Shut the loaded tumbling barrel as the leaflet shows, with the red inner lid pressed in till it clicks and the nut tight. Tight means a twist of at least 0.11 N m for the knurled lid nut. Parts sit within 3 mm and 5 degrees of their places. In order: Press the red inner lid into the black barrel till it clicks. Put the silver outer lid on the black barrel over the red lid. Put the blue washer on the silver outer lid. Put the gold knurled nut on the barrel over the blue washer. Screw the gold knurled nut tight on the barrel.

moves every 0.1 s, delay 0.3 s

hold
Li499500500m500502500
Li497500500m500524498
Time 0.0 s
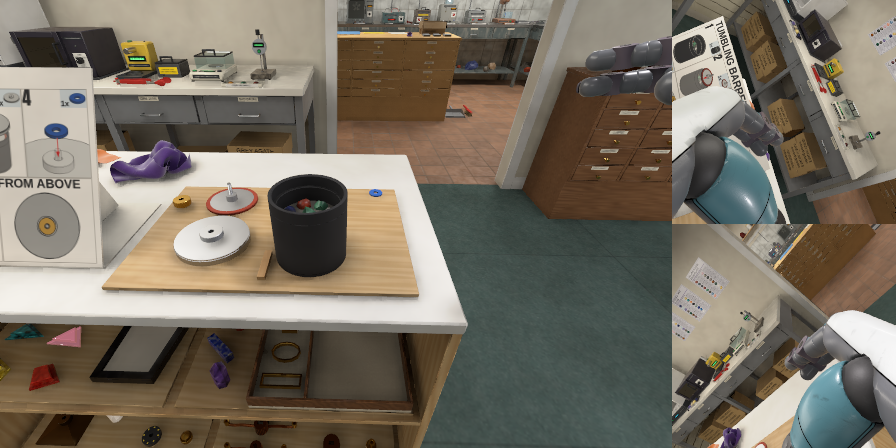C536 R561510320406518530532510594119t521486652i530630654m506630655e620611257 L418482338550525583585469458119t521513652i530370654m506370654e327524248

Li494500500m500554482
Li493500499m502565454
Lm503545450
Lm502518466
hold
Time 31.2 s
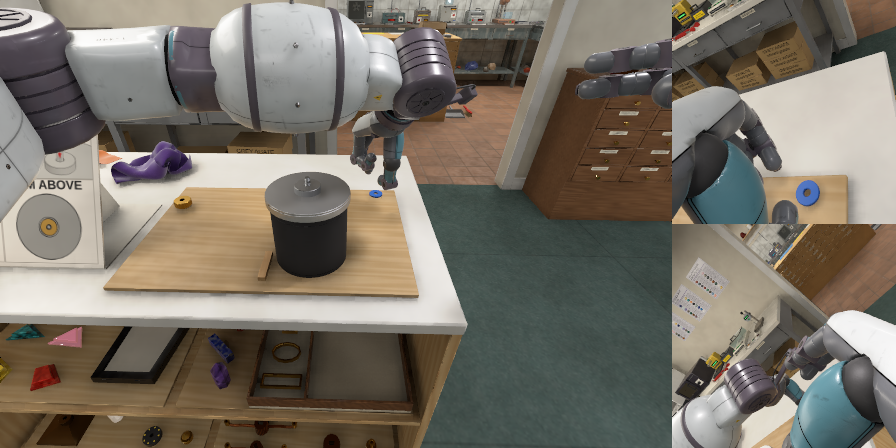C536 R561511321406518530532510594119t521486652i530630654m506630655e620612256 L517575395499600503545503411019t524469633i525414635m509445593e420516336

L500511501
hold
hold
hold
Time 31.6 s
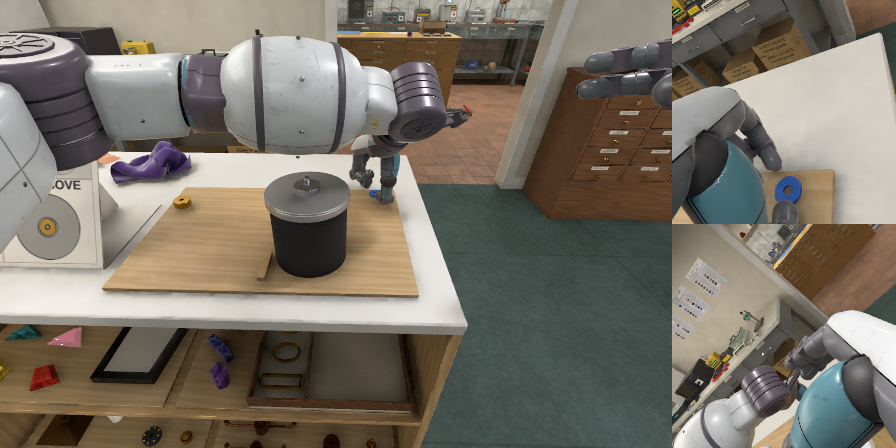C536 R561511321406518530532510594119t521486652i530630654m506630655e620612256 L517586397499600503545503411019t524469633i525414635m509445593e420521337

Lt500499500i500501500
Lt500495500i500505500
hold
Li500505500
Li500504500
Li500504500
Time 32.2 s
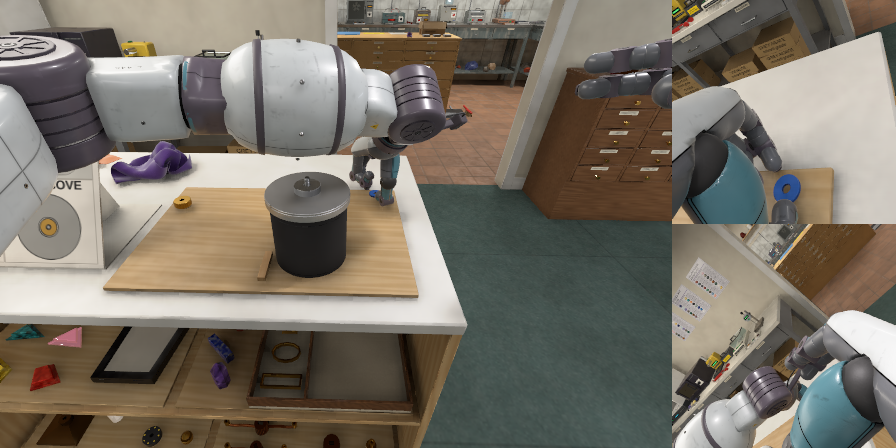C536 R561511321406518530532510594119t521486652i530630654m506630655e620612257 L517586398499600503545503411017t524467633i525416635m509445593e420522338

Lt500499500i500504500
Lt500497501i500504501
Lt500501500i500501500m500500499
Lt500498499i500502499m500500497
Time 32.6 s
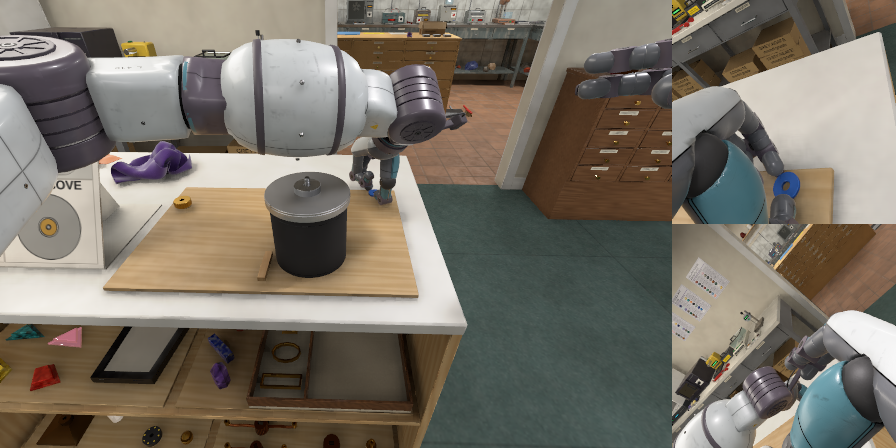C536 R561511321406518530532510594119t521486652i530630654m506630655e620612257 L517586398499600503545503411010t524464633i526421635m509445593e420522338

Lm500501496
Lt501496499i501503499m500500496
Lm500500496
Lm500500496
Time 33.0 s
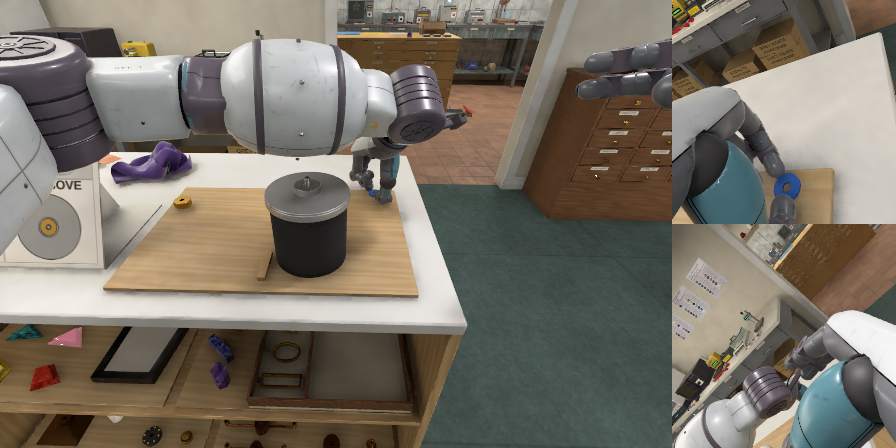C536 R561511321406518530532510594119t521486652i530630654m506630655e620612256 L517586398499600503545503411010t524464633i526423635m509445591e420522338

Lm500500497
L500499500
L500495500
L496485495500501500500m500500499
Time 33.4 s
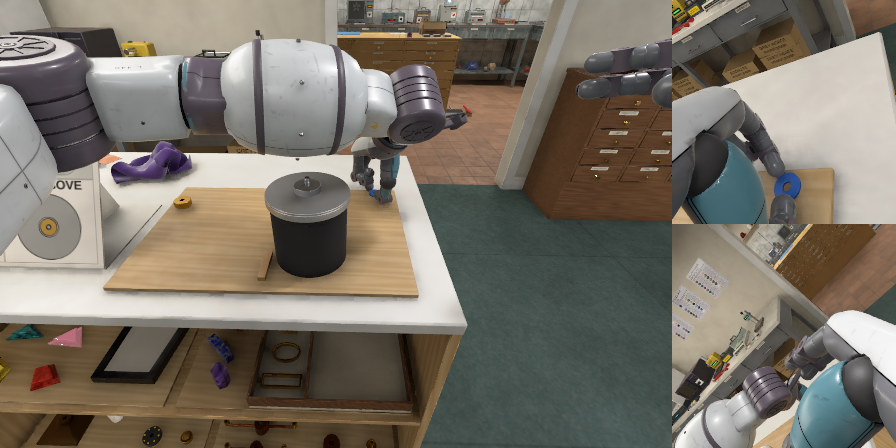C536 R561511321406518530532510594119t521486652i530630654m506630655e620612257 L517586398499600503545503411009t524464633i527423635m509446586e420522338

L490472486500502500500t500497499m500500498
L484461476500502500500i500503499
L481456469500503500500
L479455467500504501500
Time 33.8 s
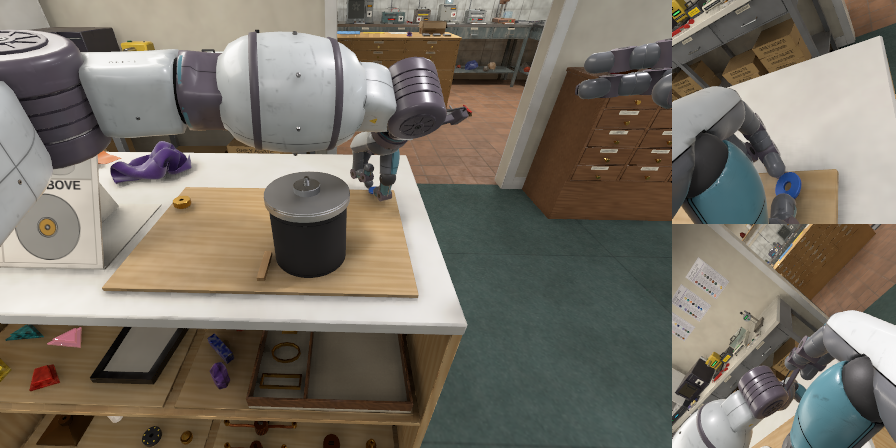C536 R561511321406518530532510594119t521486652i530630654m506630655e620612256 L516582396499600503545503411009t524463633i527423635m509445584e419520337

L479455467499504501500t500496499i500504499m500500499
L478457465499503501500i501504498m500499498
L476460462499503500500t501495498i501505498m500499497e471479483
L473467458499504500500m500499497e467482481
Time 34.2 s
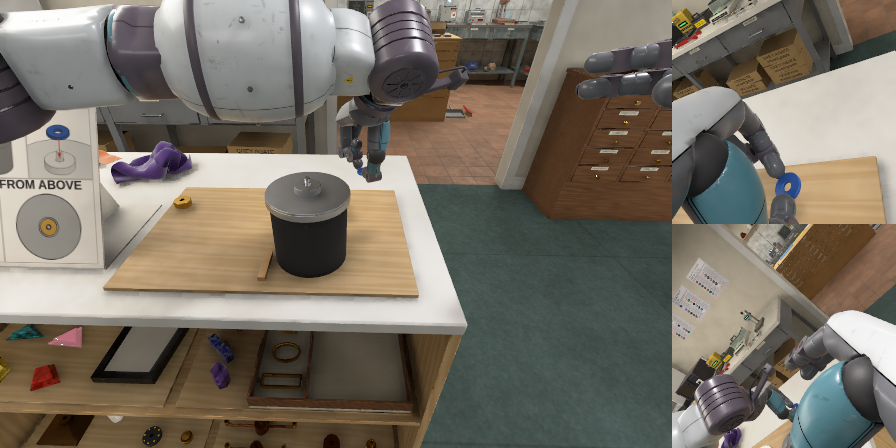C536 R561511321406518530532510594119t521486652i530630654m506630655e620612256 L509565384499600504541505409009t524463633i526423635m509445583e409513333

L470475454499505501500t501494498
L469485452499506501500i501506497
L468495450498506501500
L470500454498505500500
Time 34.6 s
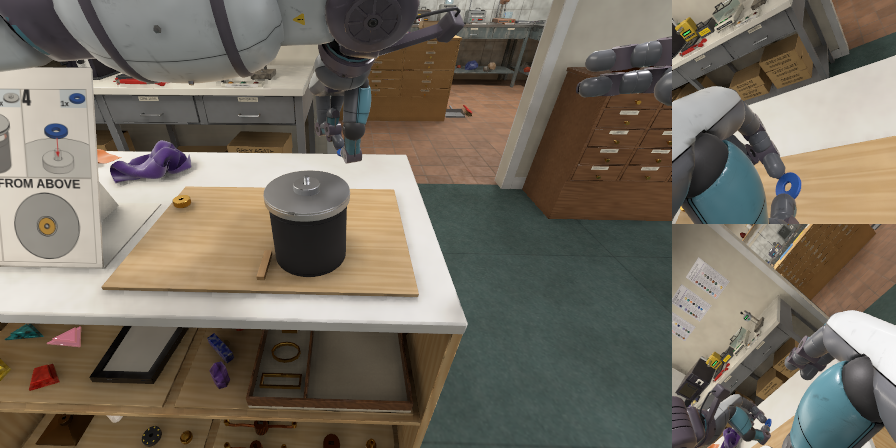C536 R561510320406518530532510594119t521486652i530630654m506630655e620612257 L499550369499600505536505407009t524463633i526423636m509444580e396504326

L474502461498504500500e471501481
L483502473
L492501487499501501500
hold
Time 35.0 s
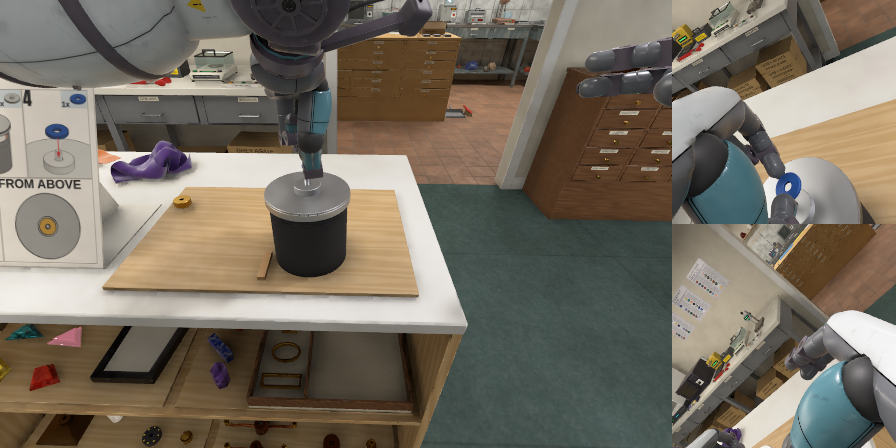C536 R561511320406518530532510594119t521486652i530630654m506630655e620612257 L486547350500600505529505404009t524463634i526423635m509444579e382504318

Lt500495498i501505498
Lt500497499i501503499m500500501
L501500500499500500500m500501502
L504500505498500502500m500501503
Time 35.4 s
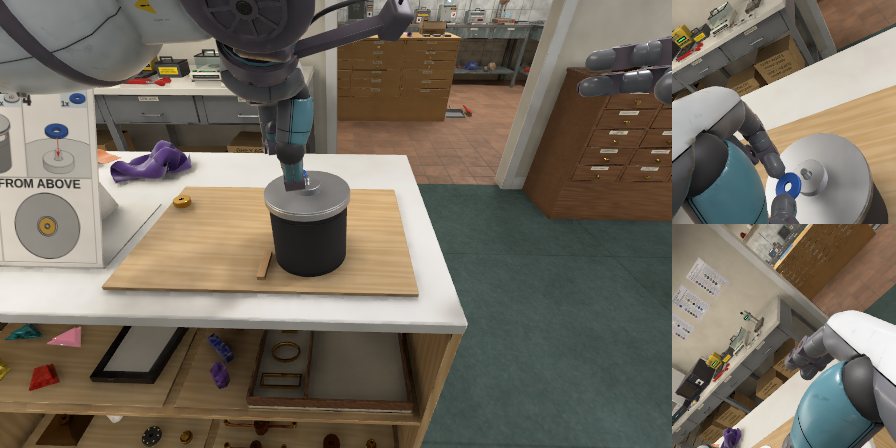C536 R561510320406518530532510594119t521486652i530630654m506630655e620611257 L483547345499600504527504404009t524463634i526423635m509444579e376504315

L507501510498500505500m500501503
L509502512498500506500
L508503510499500505500
L505503506
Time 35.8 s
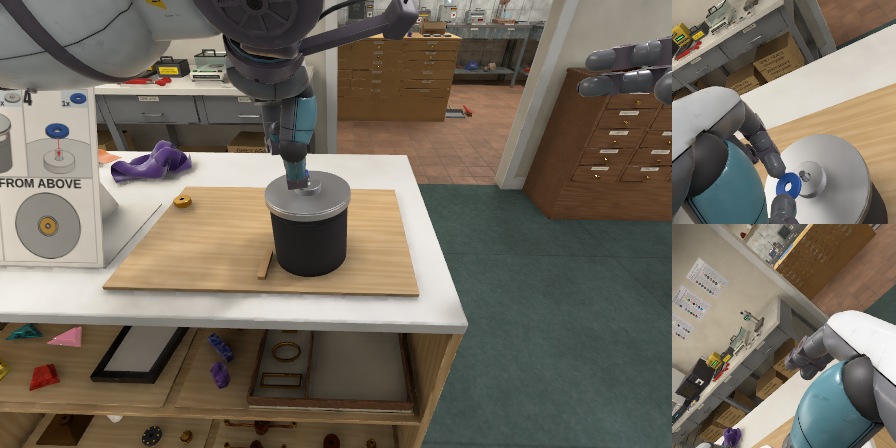C536 R561510320406518530532510594119t521486652i530630654m506630655e620611257 L484547346497600502527503404009t524463634i527423636m509445582e378504315

L501501502500500501500
L499500500
hold
hold
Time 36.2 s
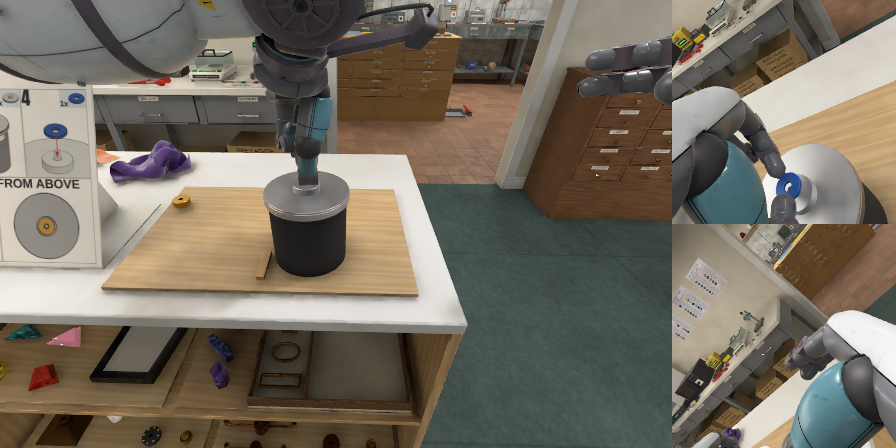C536 R561510320406518530532510594119t521486652i530630654m506630655e620611257 L486548349492600501527503404009t524463634i527423636m509445583e383502319

L500501500
L500502500
L500504500
L500505500
L500506500
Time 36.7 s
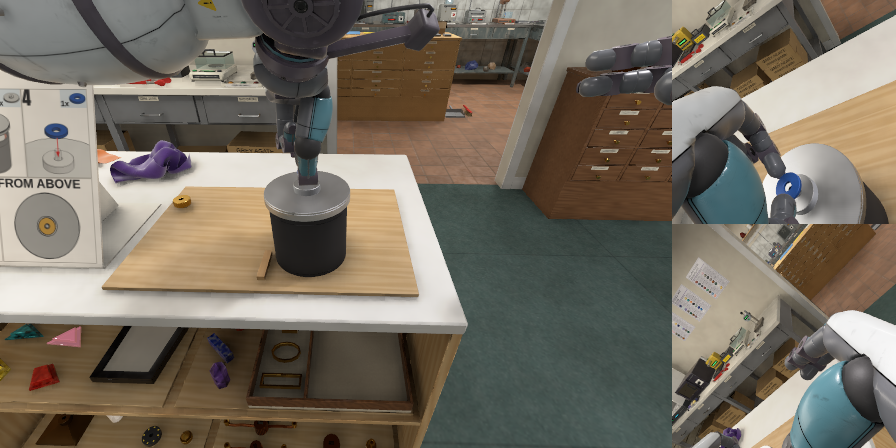C536 R561510320406518530532510594119t521486652i530630654m506630655e620611257 L486548349491600501527503404009t524463634i527423636m509445583e383503319

L500506500
L501506500
L501506500
L500506500
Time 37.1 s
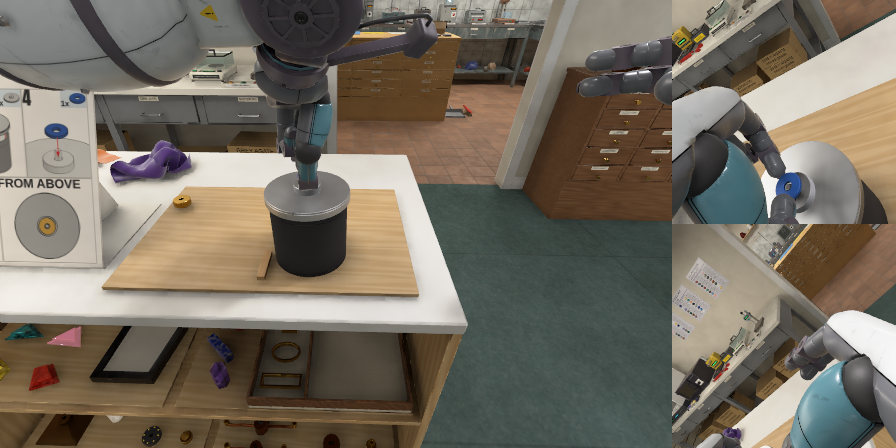C536 R561510320406518530532510594119t521486652i530630654m506630655e620611257 L486550349491600501527503404009t524463634i527423636m509445583e383503319

L500506500t501496498i500504498
L500505500m500500499
L500500500t501495498i500505498m500499498
Li501505499m500499497
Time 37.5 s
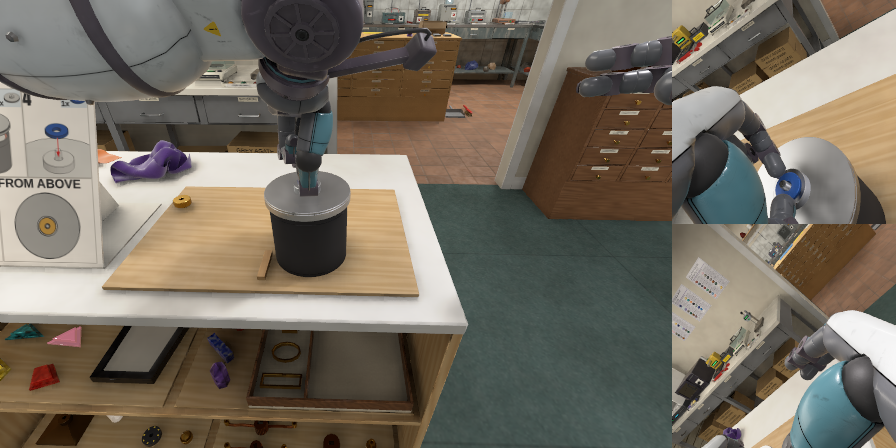C536 R561510320406518530532510594119t521486652i530630654m506630655e620611257 L486553349492600501527503404009t524463634i527423635m509445583e383505319

Lm500499497
hold
hold
hold
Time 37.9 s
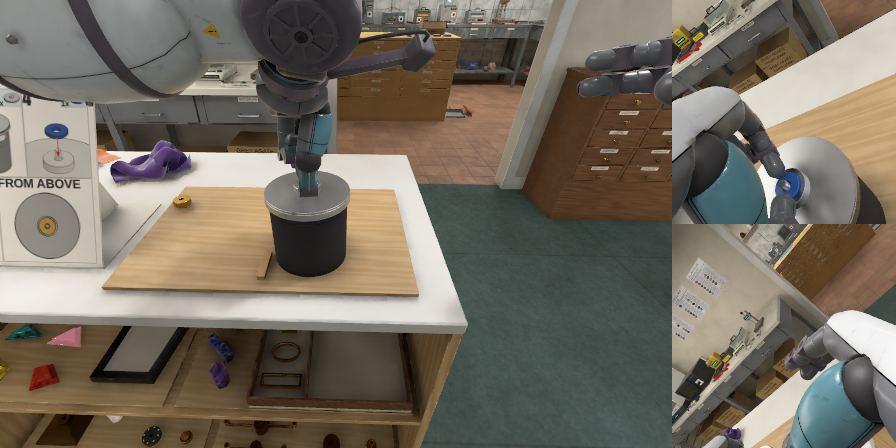C536 R561510320406518530532510594119t521486652i530630654m506630655e620611257 L486553349492600501527503404009t524463633i526423635m509445581e383505319

L501500500t500497499i500503499
L501499500t500499500i500501500
Lt500501500i500499500
hold
Lt500502500i500498500
Lt500504500i499495500m500501506
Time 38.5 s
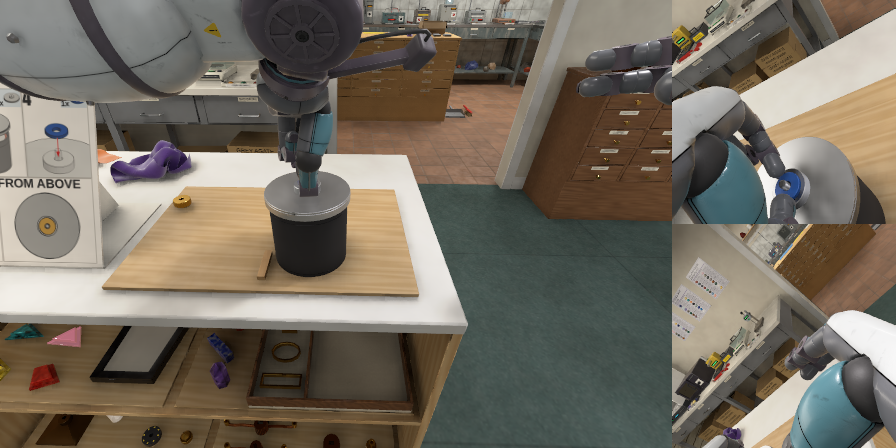C536 R561510320406518530532510594119t521486652i530630654m506630655e620611257 L486552349492600501527503404009t524463633i526423636m509444579e383505319

Lt500508502i499492500m500502509
Lt500508500i499491499m500502509
Lt500505499m500500507
hold
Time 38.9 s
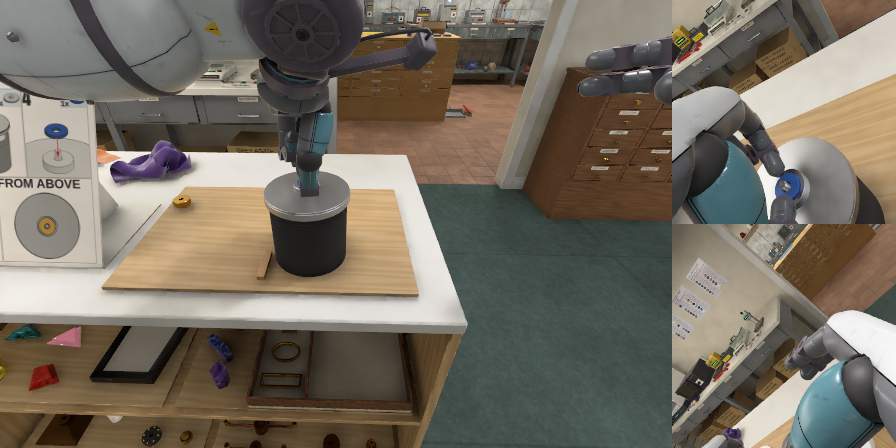C536 R561510320406518530532510594119t521486652i530630654m506630655e620611257 L486552349492600501527503404013t524465633i526420636m509445581e383505319

L500496500m500499503
L500490500
L495484502502499499500
L486483505505498498500
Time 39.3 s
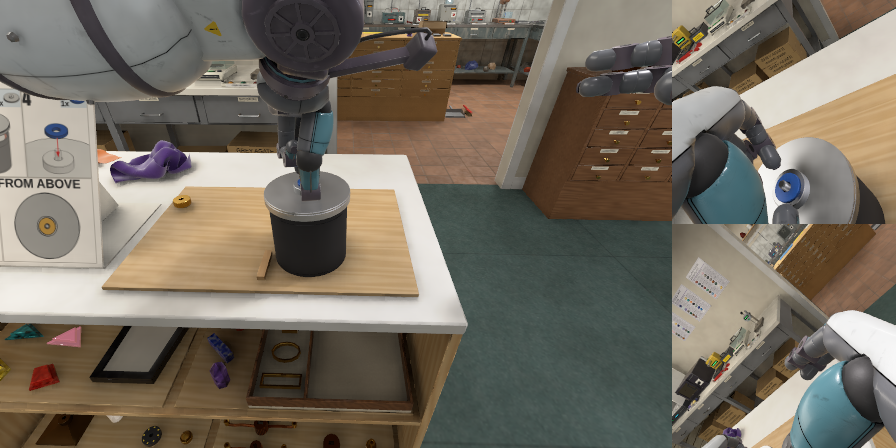C536 R561510320406518530532510594119t521486652i530630654m506630655e620611257 L486552349492600501527503404024t524473633i525411635m509446591e383505319

L475488510510496497500
L466494514514494497500
L460499516516492496500e464511477
L459500517517492495500
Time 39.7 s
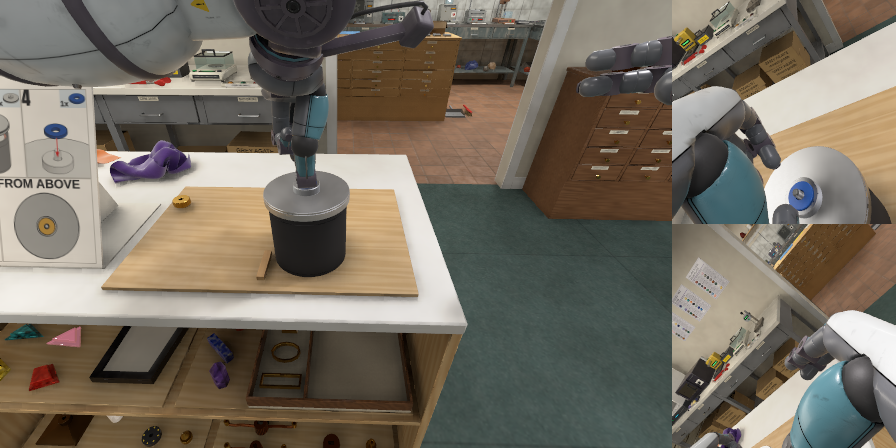C536 R561510320406518530532510594119t521486652i530630654m506630655e620611257 L484547350493600504529505404024t524473633i525411635m509445593e381503318

L460501517518492495500
L461504517517492496500
L460508518514492496500
L460513519508492497500e474518477
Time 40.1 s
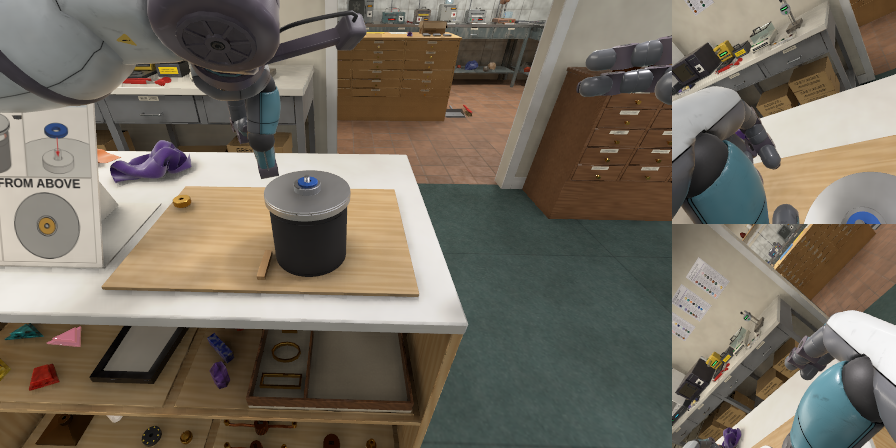C536 R561510320406518530532510594119t521486652i530630654m506630655e620611257 L470545357497597524538523410024t524473633i525411635m509445593e367507309

L459519521499492497500e477515478
L459524523491492498500
L459529524485492498500
L460532524483492498500
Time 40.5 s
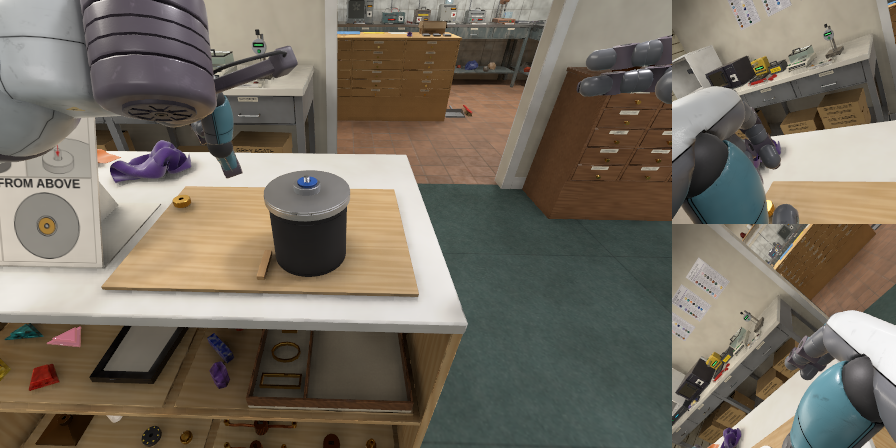C536 R561510320406518530532510594119t521486652i530630654m506630655e620611257 L454548365499591541549536421024t524473633i525411635m509445593e355516299

L461533523483493498500
L461534522484493498500
L464531521486493498500e496506496
L470526518488494498500e498503498
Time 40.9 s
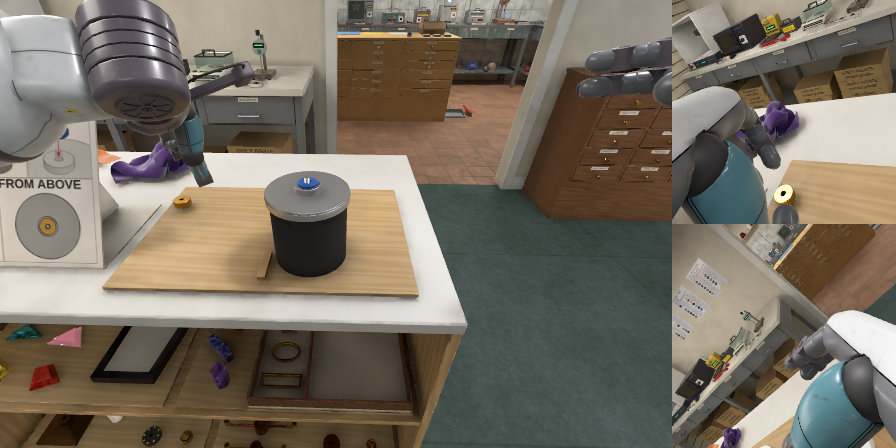C536 R561511320406518530532510594119t521486652i530630654m506630655e620611257 L437559374498597524559520422024t524473633i525411635m509445593e349522293

L480516512492496499500
L491507505
L498501501
hold
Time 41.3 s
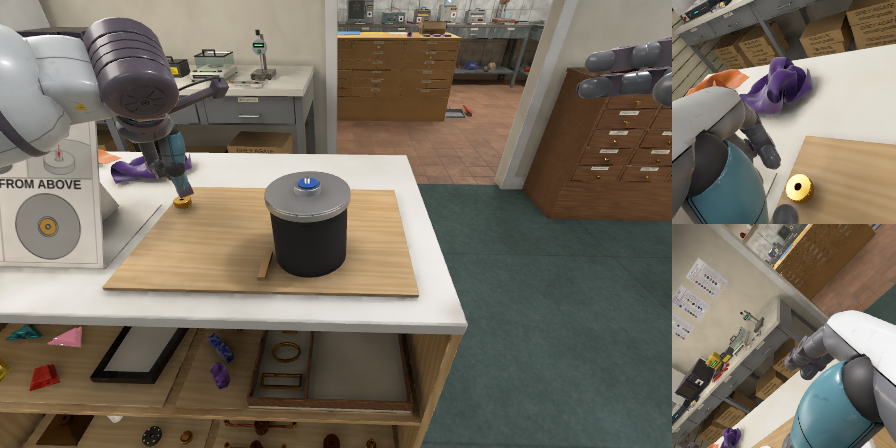C536 R561511320406518530532510594119t521486652i530630654m506630655e620611257 L423572381500600503566502425024t524473633i525411635m509445593e347525292

hold
L500509504
L500517508
L500522508
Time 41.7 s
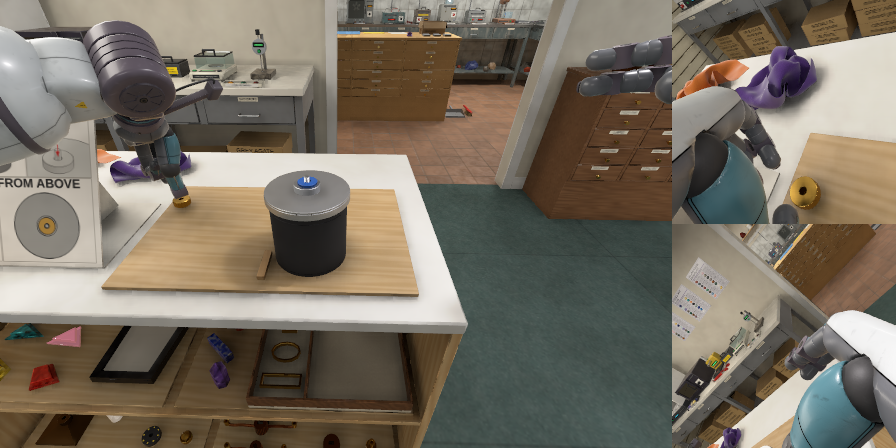C536 R561510320406518530532510594119t521486652i530630654m506630655e620611257 L421574382500600500568500426024t524473633i525411635m509445593e347525292

L500520505
L500517502500500500500
L500512500t500499500i500501500
L500507500t500496500i500504500
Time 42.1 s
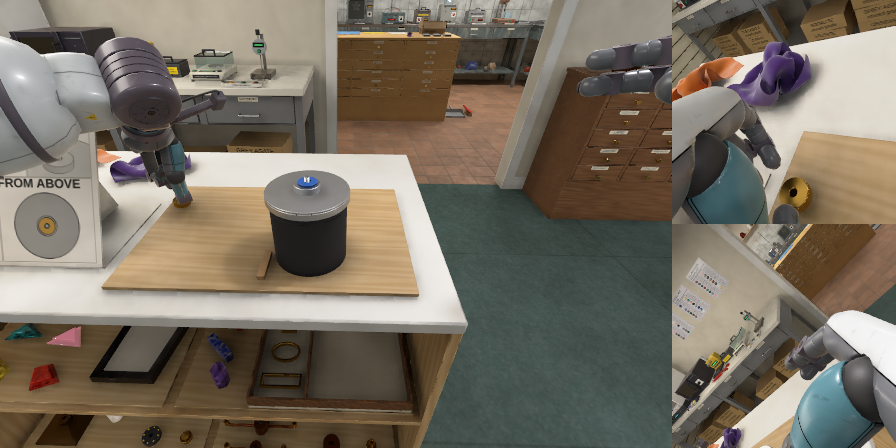C536 R561510320406518530532510594119t521486652i530630654m506630655e620611257 L421579385500600500568500426024t524473633i525411635m509445593e348526293

L500503500t500496500
Lt500496500i500504500
Lt500502500i500504500
Li500504500
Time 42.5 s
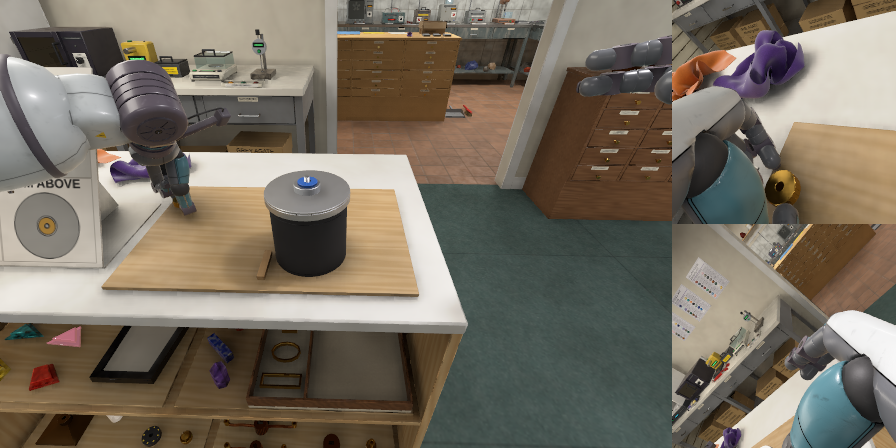C536 R561510320406518530532510594119t521486652i530630654m506630655e620611257 L421584385500600500568500426022t524471633i525413635m509445593e348528293

Li500504500
Li500504500
Li500501500
Lt500498500
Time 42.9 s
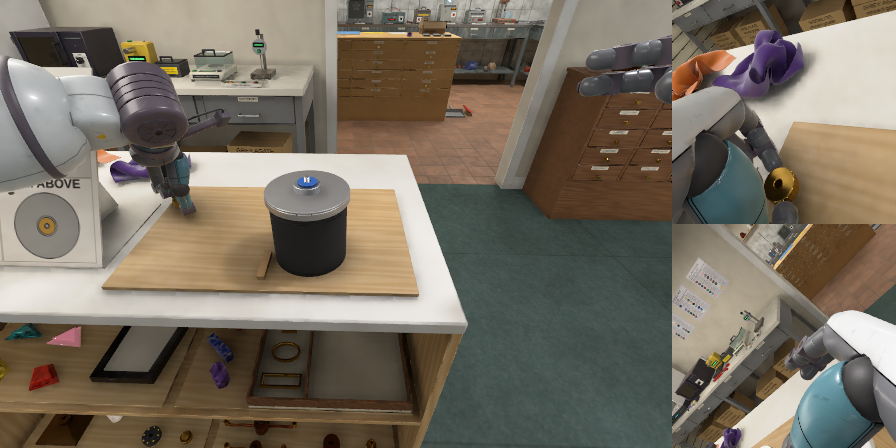C536 R561510320406518530532510594119t521486652i530630654m506630655e620611257 L421585385500600500568500426019t524471633i526418635m509445593e348528293

Lt501496499i501502498m500500497
Lt501492499i501506498m500501496
Lt501495499i501505499m500500496
Lt500495499i501506499m500500496
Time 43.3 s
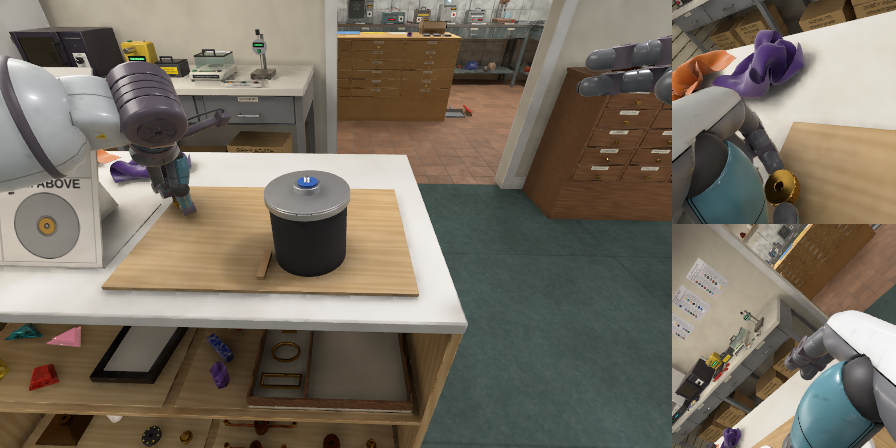C536 R561510320406518530532510594119t521486652i530630654m506630655e620611257 L421585385500600500568500426018t524471633i526420635m509445593e348528293

Lm500500496
Li501507497m500500496
L500499500t500496498m500500496
L500495500i501508497m500500496
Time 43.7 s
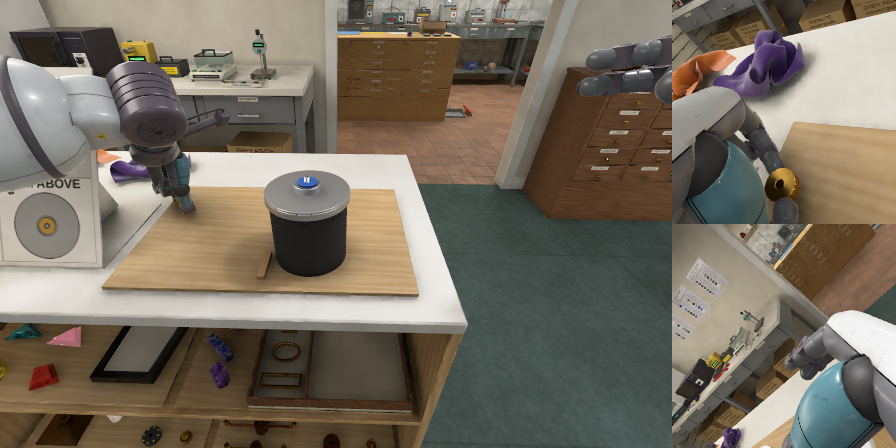C536 R561510320406518530532510594119t521486652i530630654m506630655e620611257 L421584385500600500568500426014t525467633i526420635m509446587e348528293

L506486496500501500500m500500496
L516474490500503500500
L526464483500506500500m500499498e505486504
L533460479500507500500e507482506
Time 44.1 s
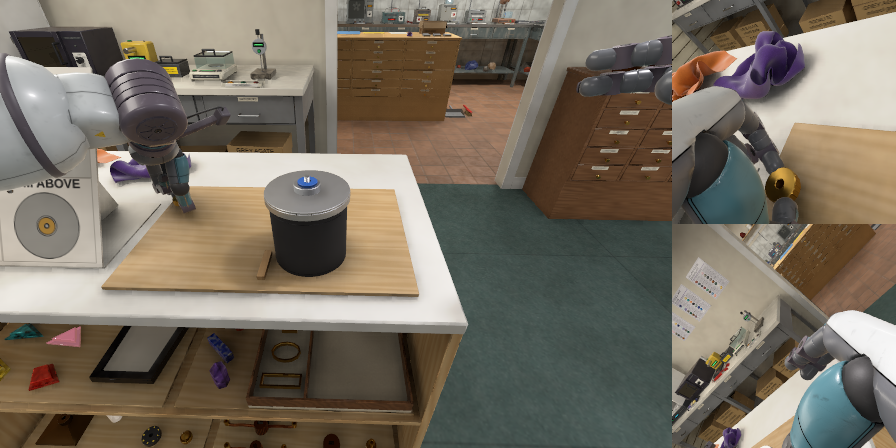C536 R561510320406518530532510594119t521486652i530630654m506630655e620611257 L421583385500600500568500426014t525467633i526420635m509446582e348528293

L536458477500507500500
L536459476499508500500
L536460476499508500500
L538461475499508500500
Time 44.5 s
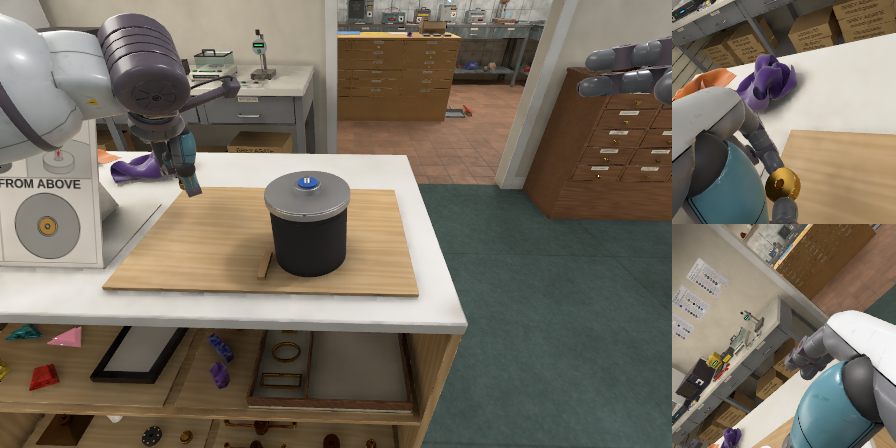C536 R561510320406518530532510594119t521486652i530630654m506630655e620611257 L431569378500600501562500421014t525467633i526420635m509445579e350523295

L541465473499508500500e518478514
L544471472499509500500e520478515
L547479470499510500500e521480516
L549488469499511500500e523484518
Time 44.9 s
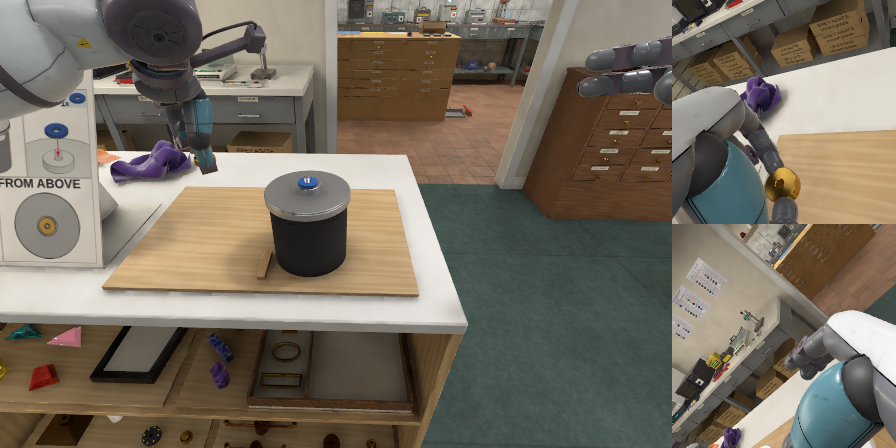C536 R561510320406518530532510594119t521486652i530630654m506630655e620611257 L446553368500600501553500415014t525467633i526420635m509445579e355517299

L549495468499511500500e526485519
L550500468499511500500e528486520
L546502470499510500500
L539503475499508499500
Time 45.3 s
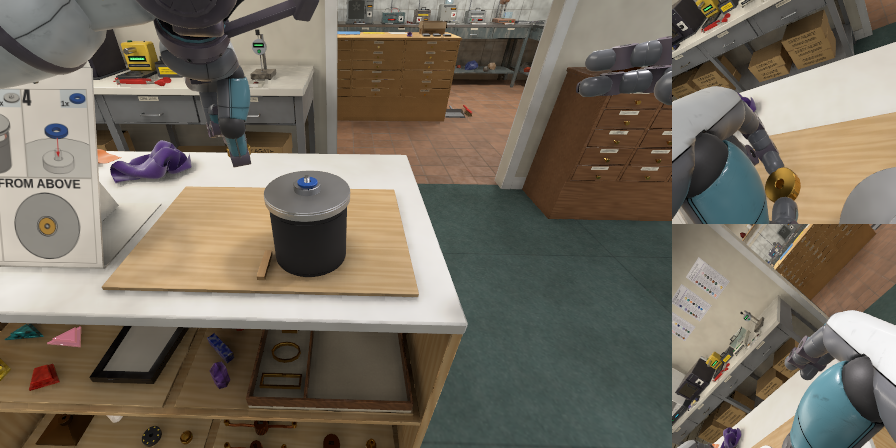C536 R561510320406518530532510594119t521486652i530630654m506630655e620611257 L465546356500600500540500408014t525467633i526420635m509445579e363509305

L526502483499505499500
L512501492
hold
hold
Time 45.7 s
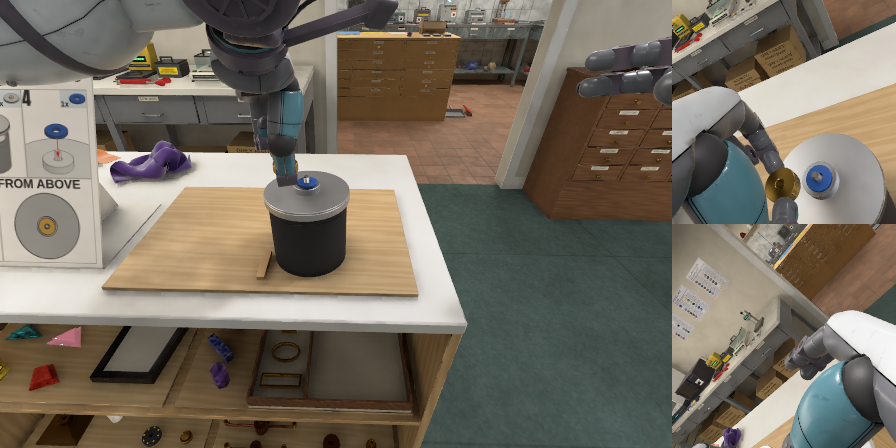C536 R561511320406518530532510594119t521486652i530630654m506630655e620611257 L482547345500600500529500404014t525467633i526420635m509445579e374504313

hold
L504500506
L507501512
L508503514
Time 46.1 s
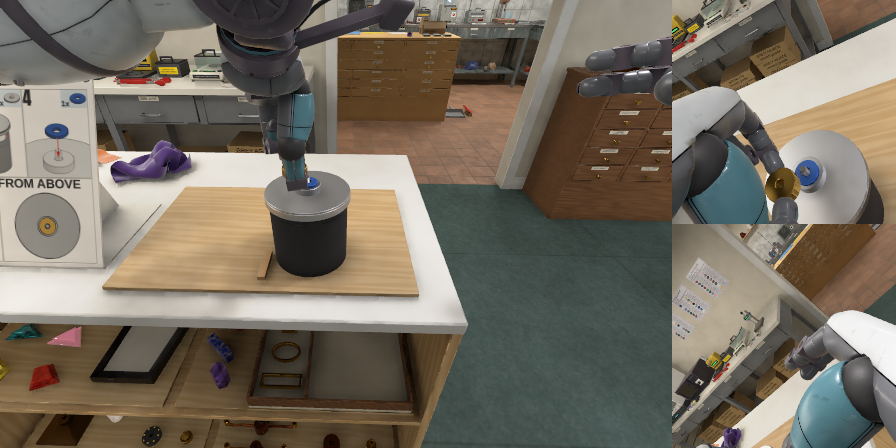C536 R561510320406518530532510594119t521486652i530630654m506630655e620611257 L483547344500600500528500404014t525467633i526420635m509445579e377503314

L507504512
L504503507
hold
hold
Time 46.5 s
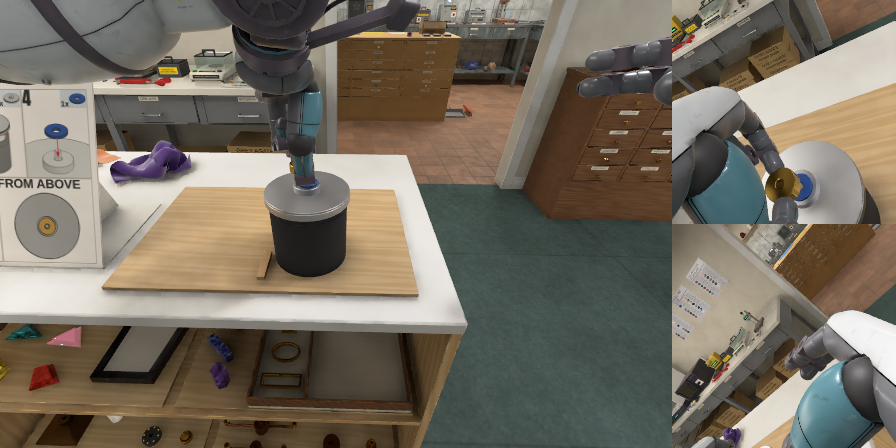C536 R561511320406518530532510594119t521486652i530630654m506630655e620611257 L486548348500600499528499404014t525467633i526420635m509445579e378504316

hold
hold
Lt499496498
L501502501
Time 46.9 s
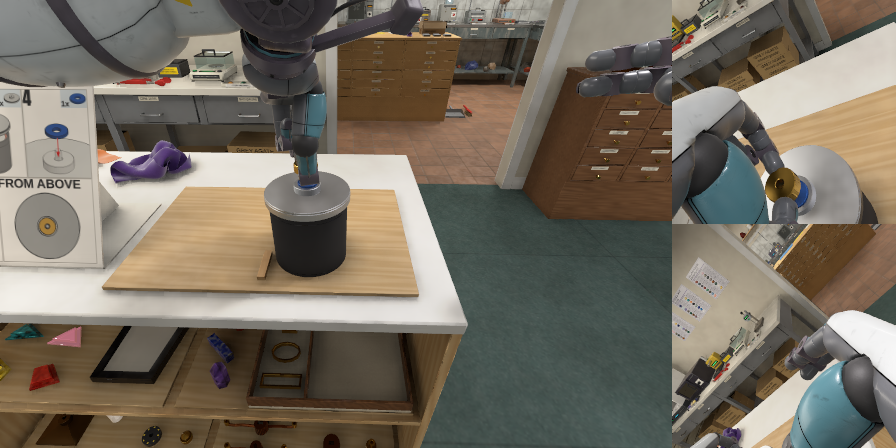C536 R561510320406518530532510594119t521486652i530630654m506630655e620611257 L487548349500600499528499404014t525467633i526420635m509445579e379504317

L501503501
L500504500
L500504500
L500504500
L500504500
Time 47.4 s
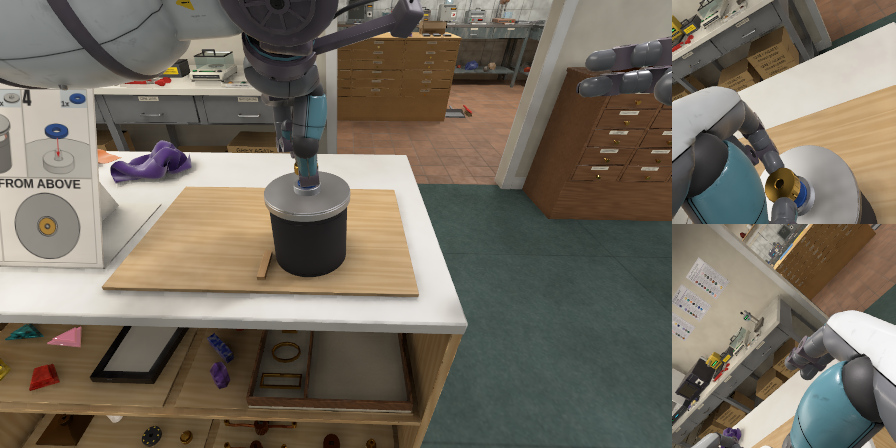C536 R561510320406518530532510594119t521486652i530630654m506630655e620611257 L487549350500600499528499404014t524467633i526420635m509445579e380505317

L500504500e500498499
L500500500
Le501502501
hold
